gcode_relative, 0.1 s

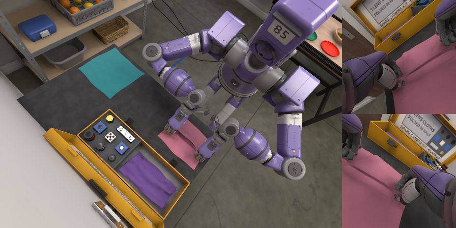R 437 -77 815, 0 -1 -100, 100 -1 0, 11, tips 15 36 123, 21 61 125, 4 62 125, -12 63 122. L 437 92 815, 0 0 -100, -100 1 0, 13, tips 16 -34 124, 21 -63 125, 4 -62 125, -12 -63 122. Base. Camera 801 -24 1663, -44 -13 -89, -64 74 21

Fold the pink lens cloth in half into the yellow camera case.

T1 G91 G1 X1.3 Y-0.2 Z0.1 A0.0 B0.0 C0.0 S36.6
T1 M100 (thumb) -0.2 -5.7 0.5
T1 M100 (index) -0.5 3.4 0.5
T1 M100 (middle) -0.1 3.3 0.3
T1 M100 (ring) 0.0 2.8 -0.1
T2 G91 G1 X0.9 Y0.1 Z0.1 A0.0 B0.0 C0.0 S34.1
T2 M100 (thumb) 0.0 4.0 0.2
T2 M100 (index) 0.0 -2.8 0.1
T2 M100 (middle) -0.1 -3.4 0.3
T2 M100 (ring) 0.0 -2.3 0.0
